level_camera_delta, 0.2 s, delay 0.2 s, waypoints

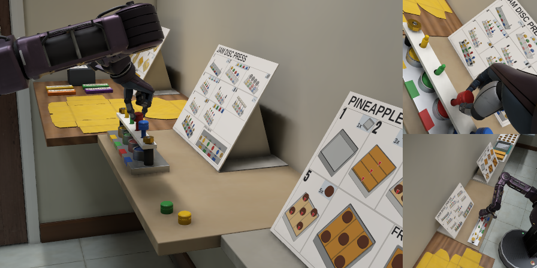R -162 346 1410, 0 100 0, 73 1 69, 10, tips 11 24 104, 13 55 105, 6 38 53, -9 36 47, -18 35 43. Base. Camera 463, 0 27 96, 100 -1 0

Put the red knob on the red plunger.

R500501500500500500490t504525490i505476490m500500501r501499501l501499501 B500500500
